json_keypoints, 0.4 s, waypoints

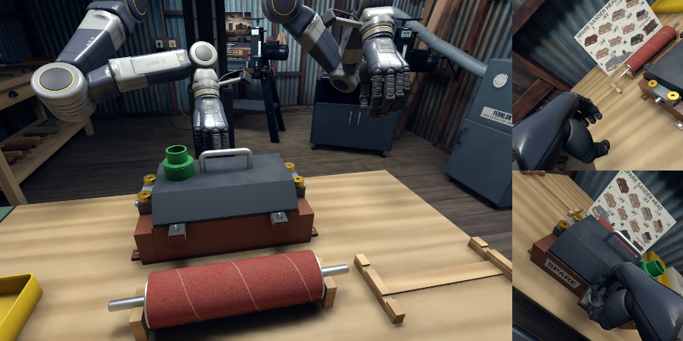R 326 5 108, -1 -1 -100, 100 8 -1, 23, tips 15 30 124, 23 68 125, 6 67 124, -10 40 63, -21 39 56. L 416 326 236, 0 0 -100, -99 13 0, 37, tips 14 -21 124, 21 -73 125, 4 -73 125, -12 -74 122, -28 -76 109. Base. Camera 931 -13 397, -86 16 -48, 18 98 0
{"right": {"points": [326.9, 6.8, 227.8, 304.9, 3.3, 108.0, 347.5, 6.8, 107.7], "thumb": [15.0, 29.7, 123.6], "index": [23.4, 67.8, 124.7], "middle": [5.8, 67.0, 124.0], "ring": [-10.2, 40.1, 63.1], "little": [-20.9, 38.8, 56.4]}, "left": {"points": [416.1, 326.3, 356.4, 387.9, 330.0, 236.4, 444.7, 322.2, 236.5], "thumb": [14.4, -20.8, 124.1], "index": [20.9, -73.1, 125.5], "middle": [4.1, -73.3, 125.3], "ring": [-12.4, -73.9, 121.7], "little": [-27.5, -75.8, 109.2]}, "base": [0.0, 0.0, 0.000]}

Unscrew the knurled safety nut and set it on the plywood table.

{"right": {"points": [328.1, 5.9, 227.6, 317.4, -5.7, 107.8, 337.0, 13.7, 107.3], "thumb": [16.5, 44.7, 119.1], "index": [22.5, 61.6, 123.1], "middle": [5.8, 62.6, 122.6], "ring": [-10.2, 40.2, 59.5], "little": [-20.4, 39.7, 53.4]}, "left": {"points": [416.1, 325.4, 356.7, 387.9, 329.1, 236.7, 444.7, 321.3, 236.8], "thumb": [14.6, -20.4, 124.2], "index": [20.9, -73.3, 125.5], "middle": [4.1, -73.6, 125.2], "ring": [-12.4, -73.8, 121.7], "little": [-27.5, -75.6, 109.2]}, "base": [0.0, 0.1, 0.000]}
